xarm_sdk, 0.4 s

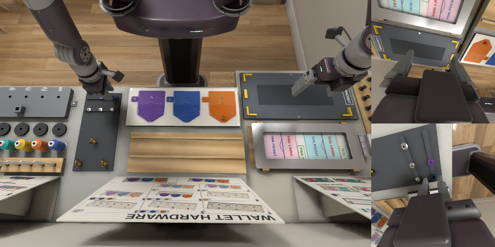R 328 -246 58, 0 1 -100, -100 -1 0, 25. L 378 411 177, 0 0 -100, 0 -100 0, 94. Base. Camera 654 41 682, -32 -1 -95, -1 100 0
right.set_servo_cartesian([327.6, -245.7, 58.2, 179.9, 0.7, -89.7])
right.set_gripper_position(222)
left.set_servo_cartesian([378.4, 411.0, 177.4, 179.9, 0.1, 0.0])
left.set_gripper_position(850)
base.move(0.0, 0.0, 0.0)

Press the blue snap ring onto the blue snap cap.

right.set_servo_cartesian([326.5, -245.6, 52.9, 179.9, 0.3, -89.7])
left.set_servo_cartesian([378.3, 411.5, 177.3, 179.9, 0.1, 0.0])
base.move(0.1, 0.2, 0.0)
